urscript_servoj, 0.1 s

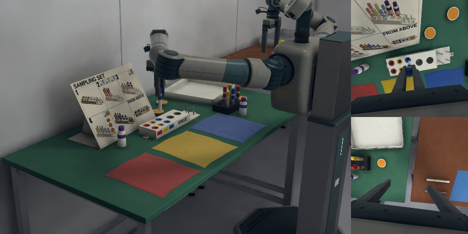R joints 104 75 -73 122 -69 114 -129, 419 -429 259, 0 0 -100, 0 -100 0, 128. L joints 106 57 -97 107 101 -94 49, 563 347 169, -1 -1 -100, 0 -100 1, 18. Torso joints 613. Base. Camera -820 2005 899, 57 -73 -36, -79 -62 1
servoj([1.8237, 1.3177, -1.2733, 2.1236, -1.2126, 1.9851, -2.2511]) # right
rq_move(0) # right
servoj([1.8572, 1.0010, -1.6844, 1.8674, 1.7624, -1.6469, 0.8628]) # left
rq_move(220) # left
set_torso([0.613])
set_base([0.000, 0.000, 0.0000])

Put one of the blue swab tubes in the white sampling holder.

servoj([1.8193, 1.0158, -1.6950, 1.8725, 1.7236, -1.6160, 0.8499]) # left
rq_move(232) # left
set_base([0.000, 0.000, 0.0001])
